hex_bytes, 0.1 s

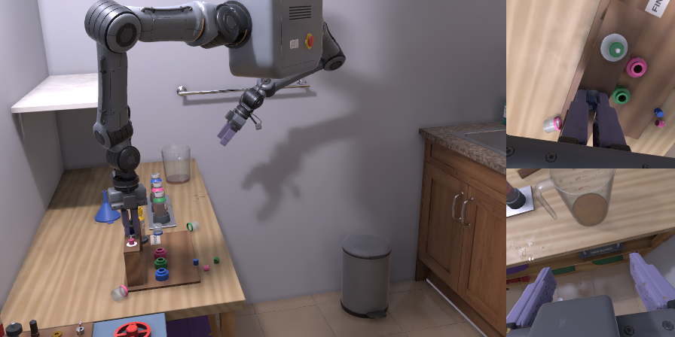R -144 544 2055, -64 77 -10, -15 0 99, 94. L -353 591 1294, 0 100 0, 93 0 37, 13. Base. Camera 717, -1 31 95, 100 3 0

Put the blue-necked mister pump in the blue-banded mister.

8008008008008008000008007FF760800800800E3E800800800
